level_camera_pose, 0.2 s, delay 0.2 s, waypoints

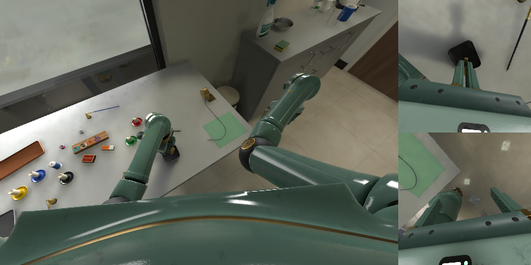R 329 567 371, 0 100 0, 100 0 8, 110. L -145 663 286, -1 100 -1, 21 1 98, 6. Base. Camera 728, 0 87 49, 100 0 0
R582642343500600500600500508110 L464666322499600499521501598006 B500500500

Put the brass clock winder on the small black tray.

L464667321499600499521501598000 B500500499
